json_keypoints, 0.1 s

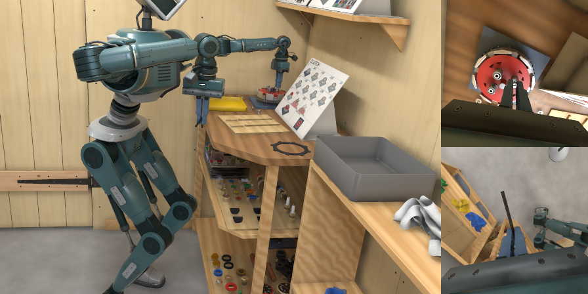R 381 -356 1027, 0 0 -100, -99 -13 0, 4. L 433 644 946, 0 0 -100, 57 -82 0, 8. Base. Camera 758 -1472 1388, -25 90 -35, 95 30 7
{"right": {"points": [381.4, -355.7, 1146.8, 393.2, -354.6, 1026.8, 369.4, -357.7, 1026.8]}, "left": {"points": [433.5, 643.8, 1066.4, 441.0, 632.2, 946.4, 425.4, 654.9, 946.4]}, "base": [0.0, 0.0, 0.000]}

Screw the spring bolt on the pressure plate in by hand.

{"right": {"points": [381.7, -355.7, 1146.8, 391.7, -354.8, 1026.8, 371.4, -357.5, 1026.8]}, "left": {"points": [434.2, 644.1, 1066.4, 440.2, 635.3, 946.5, 428.8, 651.7, 946.4]}, "base": [-0.1, 0.0, 0.000]}
